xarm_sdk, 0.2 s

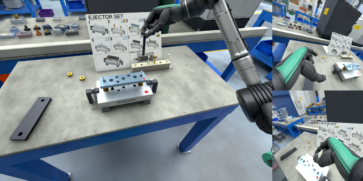R 582 -181 291, -21 72 -66, 96 28 0, 3, tips 15 33 124, 16 58 126, 7 45 63, -10 42 56, -22 41 51. L 518 327 231, 6 -84 -54, -100 -8 0, 54, tips 15 0 124, 15 -93 126, 6 -44 74, -10 -40 66, -22 -39 60. Base. Head -15 39. Camera 144 -22 478, 65 -20 -73, -26 -97 4
right.set_servo_cartesian([581.7, -181.4, 290.9, -179.9, -48.8, 106.5])
right.set_gripper_position(30)
right.move_thumb(15.4, 32.9, 123.7)
right.move_index(15.8, 57.7, 125.7)
right.move_middle(6.8, 44.7, 62.8)
right.move_ring(-10.1, 42.4, 56.2)
right.move_little(-21.7, 41.5, 51.2)
left.set_servo_cartesian([517.8, 326.8, 231.3, 179.8, -57.2, -85.4])
left.set_gripper_position(474)
left.move_thumb(15.4, -0.1, 124.1)
left.move_index(14.8, -93.4, 125.7)
left.move_middle(6.3, -43.8, 74.3)
left.move_ring(-10.1, -40.3, 65.9)
left.move_little(-21.7, -38.7, 59.9)
base.move(0.0, 0.0, 0.0)
head.move(-15.0, 39.1)

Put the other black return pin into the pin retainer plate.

right.set_servo_cartesian([562.4, -158.6, 249.2, -179.5, -48.9, 114.4])
right.set_gripper_position(0)
right.move_thumb(17.0, 47.5, 118.8)
right.move_index(18.0, 43.3, 120.2)
right.move_middle(6.8, 44.3, 63.5)
right.move_ring(-10.6, 42.0, 56.7)
right.move_little(-21.2, 41.2, 51.8)
left.set_servo_cartesian([517.7, 326.9, 231.4, 179.8, -57.2, -85.4])
left.set_gripper_position(477)
left.move_thumb(15.7, 0.1, 124.1)
left.move_index(15.1, -93.5, 125.7)
left.move_middle(6.3, -43.8, 74.4)
left.move_ring(-10.1, -40.2, 65.7)
left.move_little(-21.4, -38.7, 59.9)
base.move(0.0, 0.2, 0.0)
head.move(-14.9, 39.0)
